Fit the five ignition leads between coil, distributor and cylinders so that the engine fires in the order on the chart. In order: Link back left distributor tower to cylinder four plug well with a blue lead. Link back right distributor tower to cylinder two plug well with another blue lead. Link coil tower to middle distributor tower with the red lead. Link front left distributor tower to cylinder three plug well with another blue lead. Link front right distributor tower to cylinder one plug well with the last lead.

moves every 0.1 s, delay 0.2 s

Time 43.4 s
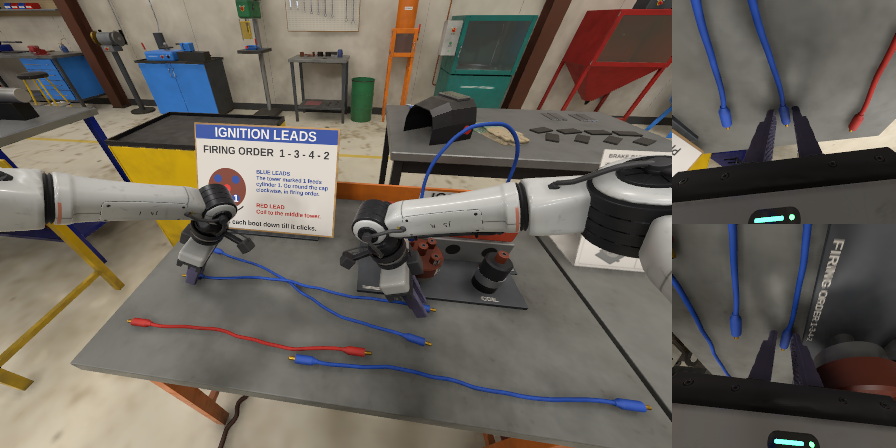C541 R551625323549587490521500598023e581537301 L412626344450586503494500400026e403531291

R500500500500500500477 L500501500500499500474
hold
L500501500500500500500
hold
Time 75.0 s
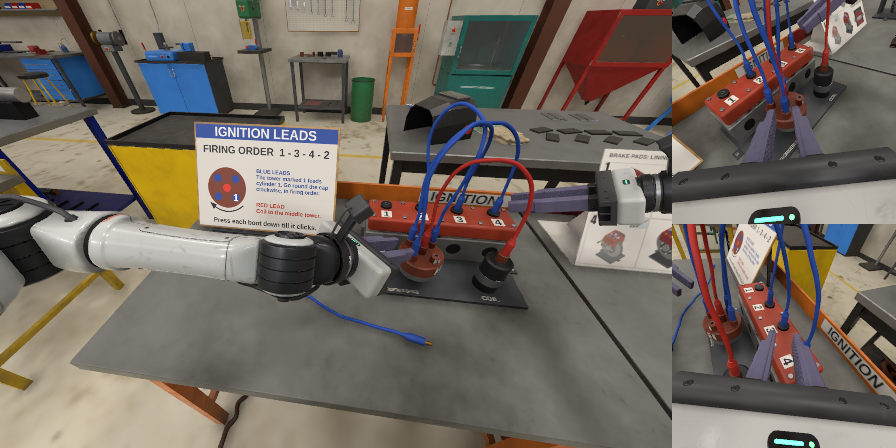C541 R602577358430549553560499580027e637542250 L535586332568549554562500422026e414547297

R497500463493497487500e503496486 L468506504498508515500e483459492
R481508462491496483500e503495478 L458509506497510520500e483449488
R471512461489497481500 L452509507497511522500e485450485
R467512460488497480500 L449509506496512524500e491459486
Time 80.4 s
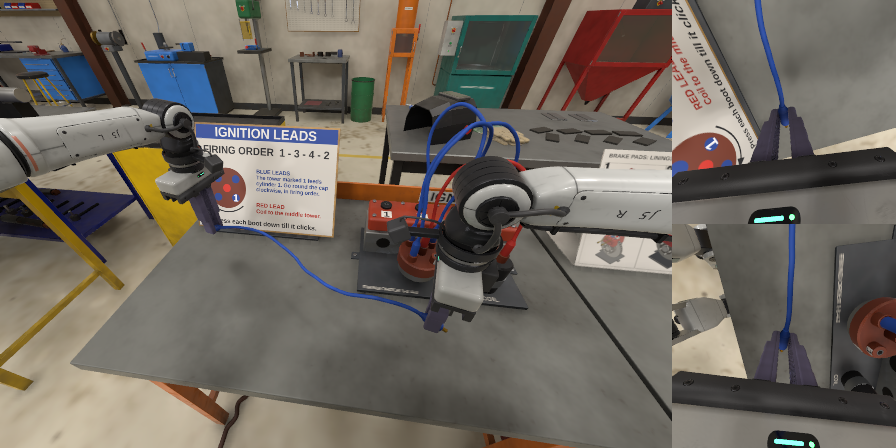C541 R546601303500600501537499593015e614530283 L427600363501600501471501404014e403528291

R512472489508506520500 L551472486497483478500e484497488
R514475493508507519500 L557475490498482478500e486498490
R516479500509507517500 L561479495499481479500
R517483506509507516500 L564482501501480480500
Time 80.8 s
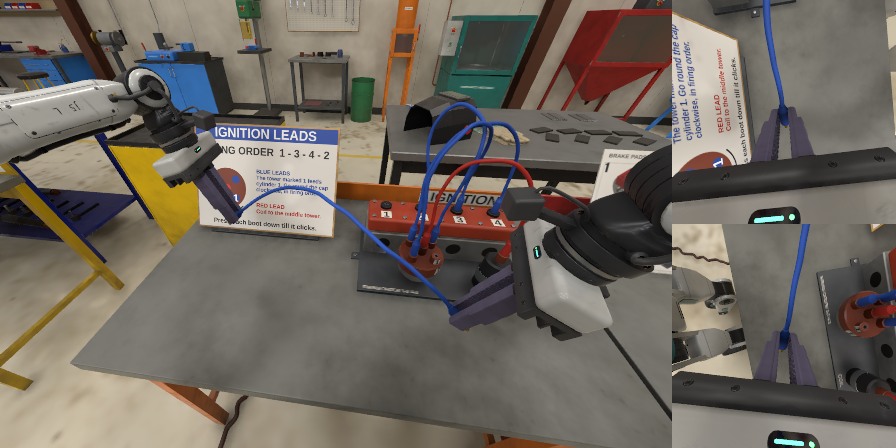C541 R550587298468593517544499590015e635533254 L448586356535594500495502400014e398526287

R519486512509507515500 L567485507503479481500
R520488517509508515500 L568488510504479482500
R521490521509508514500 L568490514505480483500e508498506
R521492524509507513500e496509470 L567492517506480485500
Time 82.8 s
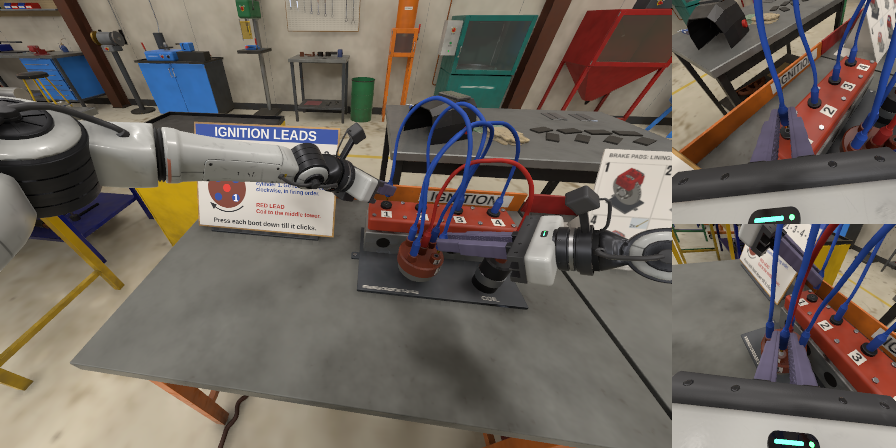C541 R556587338435550558567500575015e640540237 L536582380568550554562500422014e433525301

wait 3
R500500500501499501500 L500501500500500499500
R500502500 L500503499
R500504500502500501500 L499505499501500499500e495509501
R500505500502500502500 L499505500501500499500e494512501
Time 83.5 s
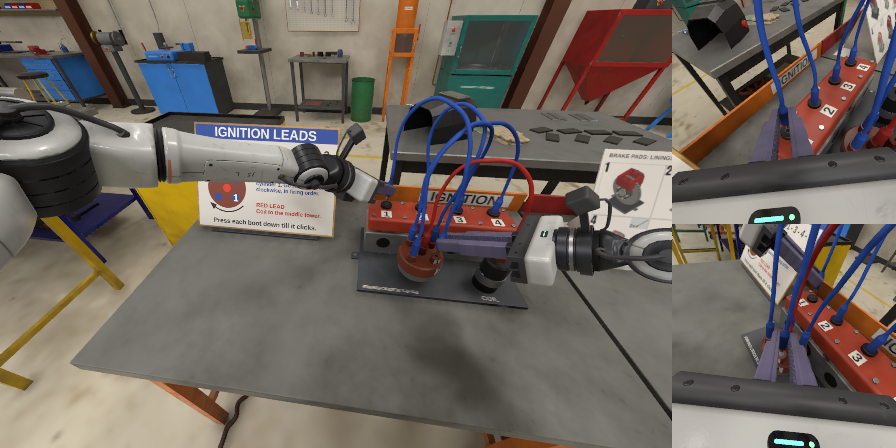C541 R556587338435549558566500575015e640540237 L536583380568550554562500422014e433525301

R500506500 L499506500
R501507500 L500507500500500499500
R500509500 L500510500
R500511500 L500512501
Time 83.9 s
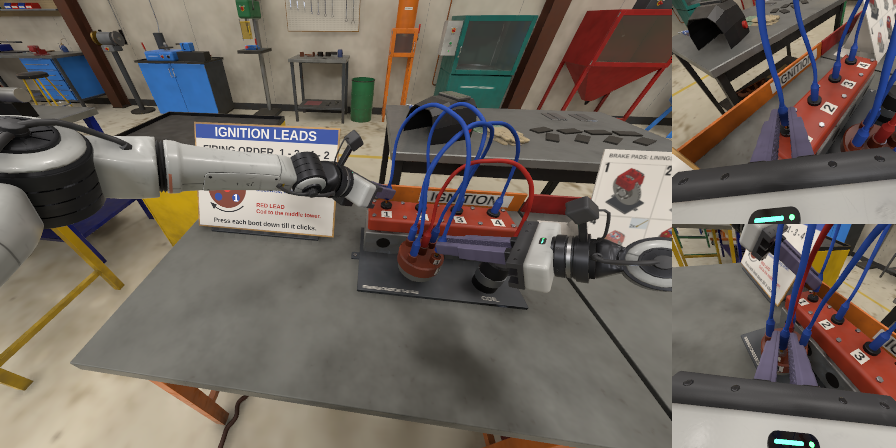C541 R557590338434547558566500575015e640541237 L536585380569548554562500422014e431529301

R500515500 L500517501
R500518500 L500520501
R501519500 L499522500
R500520500 L499524500
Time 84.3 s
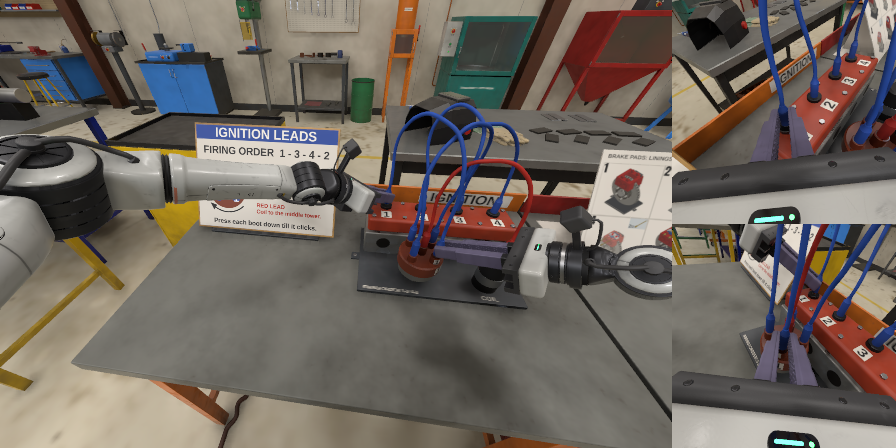C541 R557592339434546559566499575015e640541238 L536588380570547555562500421014e431534302

hold
L499520500
hold
hold
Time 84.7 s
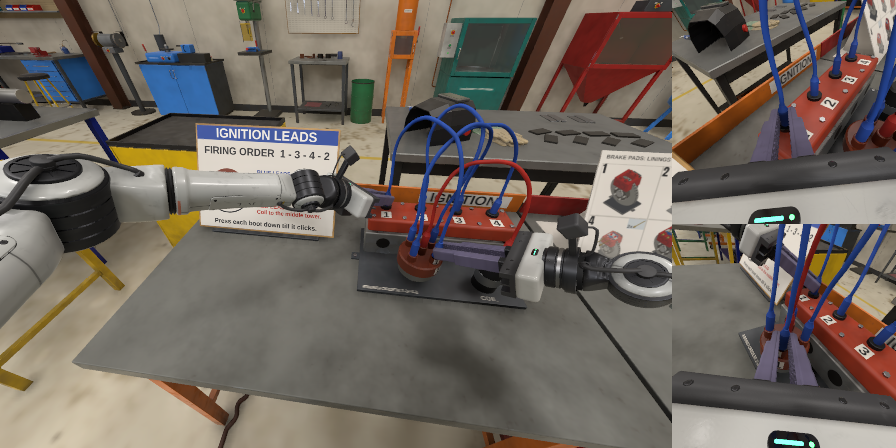C540 R557594340433544560567498575015e640542239 L536589381571544555562500421014e430538303

R501509500 L499511500
R501503500496499498512 L499503500497500504512
R500502500 L499502500
R500501500 L499501500
hold
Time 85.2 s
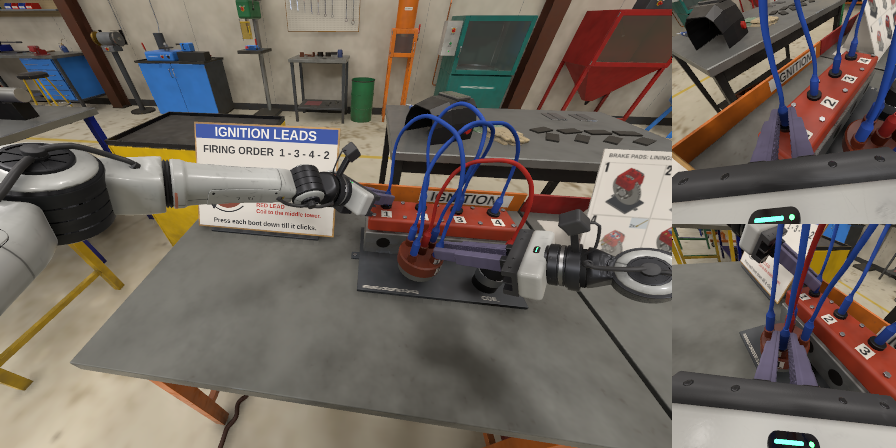C541 R557593339433546559566500575015e640542238 L536589380570547554561500421014e430535302

hold
hold
hold
hold
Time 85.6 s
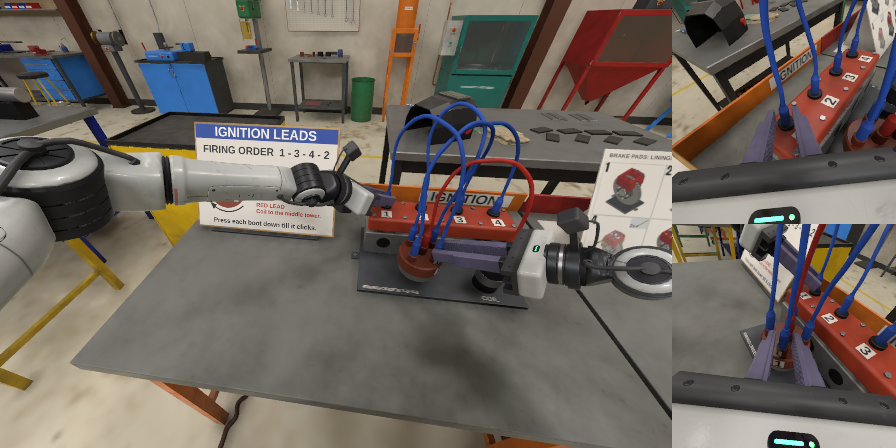C541 R557594338434547558566500575027e640541238 L536589380569548554562500421026e431534302

R503498497 L497498498
R507495493 L493495495
R513491488 L487490490e480498496
R519487483 L481488485e474495494
R525483477 L478486483e470493491
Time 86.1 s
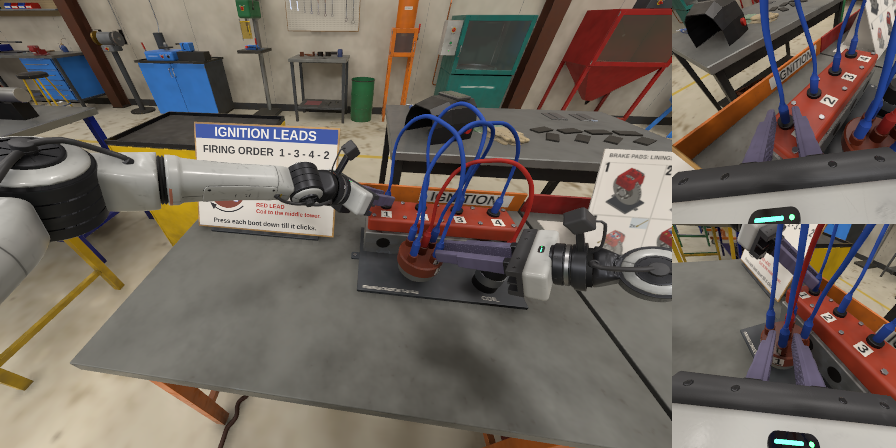C541 R558593338434547558566500575027e641541236 L535589379569548554562500421026e429533301

R528482471500500500534 L478486481500500500534e471492490
R526484467e495504450 L478488478
R521486465e492507452 L478491475
R513492467 L479496473
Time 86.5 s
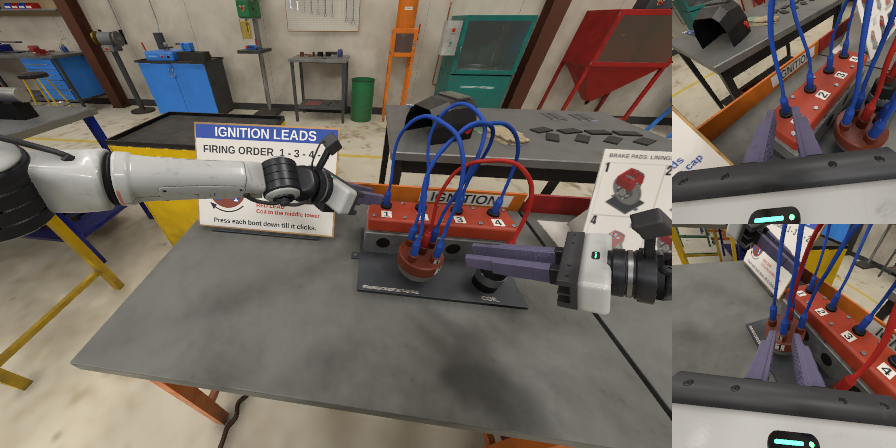C541 R569586327434547559566500575027e641541219 L525582371569548555562500422026e416531297

R505497471 L482498474
R501499480 L487501480
R499500488 L492501487
L497501494
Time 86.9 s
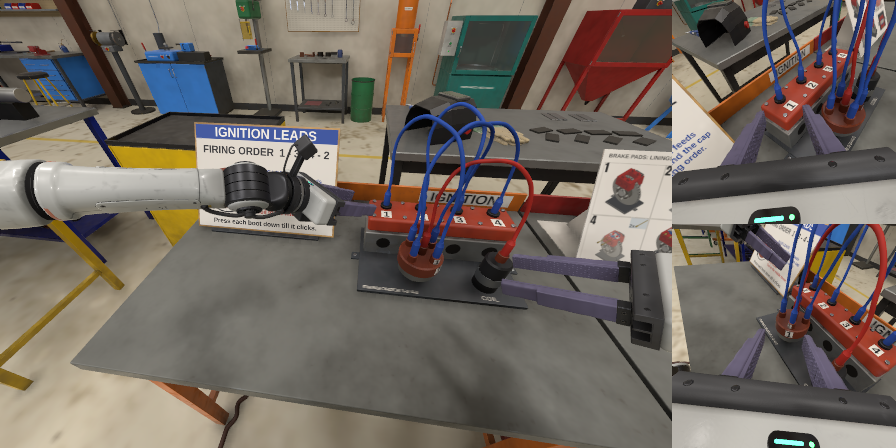C541 R575582314434547559566499575061e637543201 L517580361569548555562500422060e403532291

hold
hold
R500500500
hold
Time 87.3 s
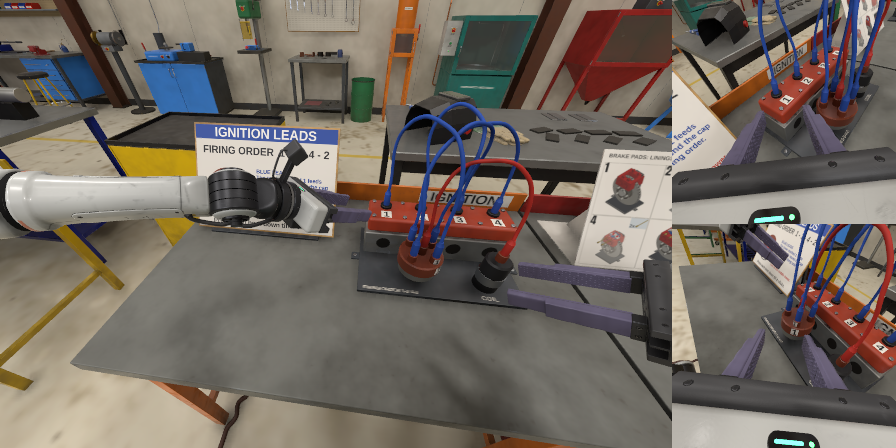C541 R575582310434547559566500575061e636543197 L514580356569548554562500421060e400533289

hold
hold
hold
hold
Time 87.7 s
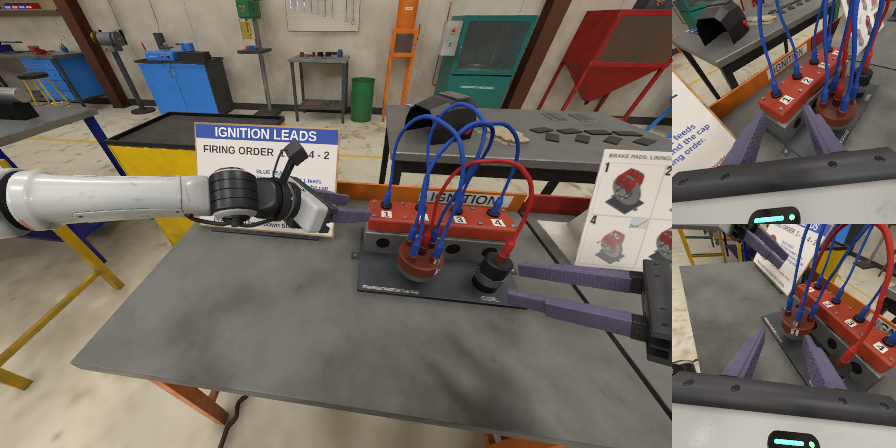C541 R575582310434547558566500575061e636543197 L514580356569548554562500421060e400533289

hold
hold
hold
hold
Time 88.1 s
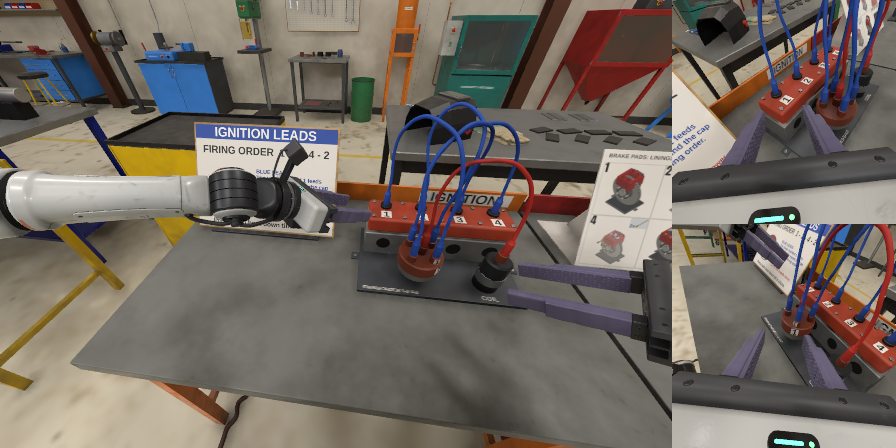C541 R575582310434547558566500575061e636543197 L514580356569548554562500421060e400533289

done
